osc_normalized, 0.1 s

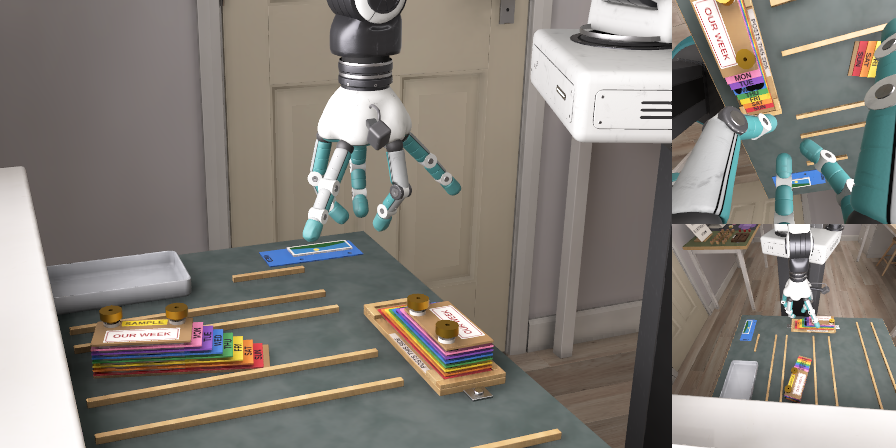R 394 195 903, 0 0 -100, 71 -71 0, 36, tips 0 -26 147, 113 -36 129, 15 21 147, -15 21 147, -113 -36 129. Base. Camera 386 1228 1264, 4 -94 -34, -100 -4 0

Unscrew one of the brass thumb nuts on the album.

[-0.048, 0.052, -0.037, -0.009, -0.002, -0.274, 0.55, 0.000, 0.000, 0.000, 0.000, 0.000, 0.000, 0.000, 0.000, 0.000, 0.000, 0.000, 0.000, 0.000, 0.000, 0.000, 0.000, 0.000, 0.000]
